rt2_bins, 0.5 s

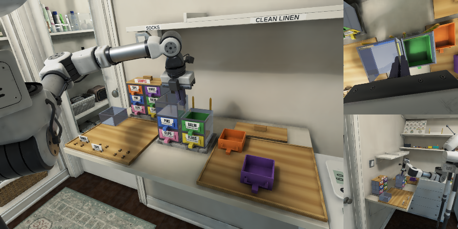R 736 -104 178, 26 1 -97, 1 -100 -1, 3. Base. Camera 89 -408 456, 80 43 -42, 45 -89 -8

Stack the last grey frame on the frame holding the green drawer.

0 128 128 131 127 128 128 222 128 128 128
